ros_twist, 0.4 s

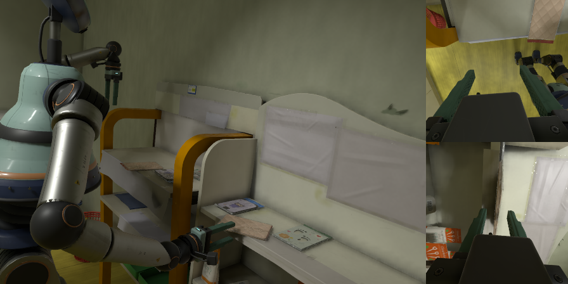R 425 -392 904, 99 12 0, 0 -1 100, 36. L 370 405 1186, 0 0 -100, 0 -100 0, 80. Camera -192 -1009 1321, 63 75 -18, 78 -62 11

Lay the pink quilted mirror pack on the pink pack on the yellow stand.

right_twist: {linear: {x: 0.045, y: 0.005, z: -0.004}, angular: {x: 0.00, y: 0.00, z: 0.00}}
right_gripper: {position: 0.036}
left_twist: {linear: {x: 0.000, y: 0.000, z: 0.000}, angular: {x: 0.00, y: 0.00, z: 0.00}}
left_gripper: {position: 0.080}
